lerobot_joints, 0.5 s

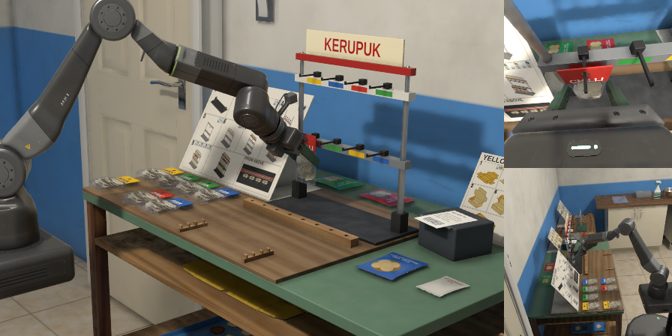R joints 31 44 65 44 33 -60, 703 -334 142, 77 -1 -64, -1 -100 0, 67. Torso joints 392. Base. Camera -591 -1712 617, 61 75 -26, 78 -63 1
{"j1.pos": 30.5, "j2.pos": 44.3, "j3.pos": 64.8, "j4.pos": 44.5, "j5.pos": 33.0, "j6.pos": -59.9, "grip.pos": 61, "t1.pos": 391.7, "forward.pos": 0.0, "left.pos": 0.0, "turn_left.pos": 0.0}

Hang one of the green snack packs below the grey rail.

{"j1.pos": 32.7, "j2.pos": 41.2, "j3.pos": 70.1, "j4.pos": 48.2, "j5.pos": 32.9, "j6.pos": -65.2, "grip.pos": 69, "t1.pos": 391.7, "forward.pos": 0.0, "left.pos": -0.1, "turn_left.pos": 0.0}
